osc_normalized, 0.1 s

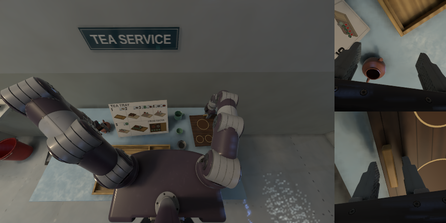R 533 -360 41, 0 0 -100, -100 -7 0, 40. L 281 441 198, -1 -1 -100, -71 70 0, 94. Base. Head 0 57. Camera 13 0 906, 54 0 -84, 0 -100 0

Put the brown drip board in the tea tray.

[-0.005, 0.000, -0.005, 0.000, 0.000, 0.000, 0.15, 0.000, 0.000, 0.000, 0.000, 0.000, 0.000, -1.00, 0.000, 0.000, 0.000, 0.000, 0.000]
